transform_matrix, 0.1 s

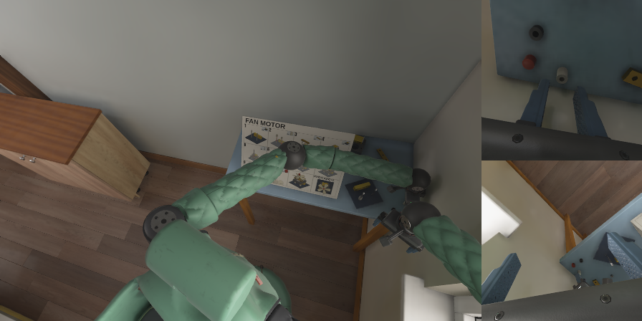R 547 -313 350, 0 0 -100, 11 99 0, 110. L 858 -336 52, 8 -19 -98, 91 41 0, 31. Base. Camera 164 -168 1296, 27 41 -87, 65 -75 -15
right matrix: -0.994 0.111 -0.002 0.547 0.111 0.994 -0.002 -0.313 0.002 -0.002 -1.000 0.350; gripper: 0.110
left matrix: -0.399 0.913 0.083 0.858 0.893 0.408 -0.190 -0.336 -0.207 -0.001 -0.978 0.052; gripper: 0.031
base: 0.000 0.000 0.000

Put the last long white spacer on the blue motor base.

right matrix: -0.994 0.111 -0.003 0.546 0.111 0.994 -0.002 -0.313 0.003 -0.003 -1.000 0.350
left matrix: -0.399 0.913 0.084 0.857 0.893 0.408 -0.190 -0.336 -0.207 -0.001 -0.978 0.036
base: 0.000 0.000 0.001
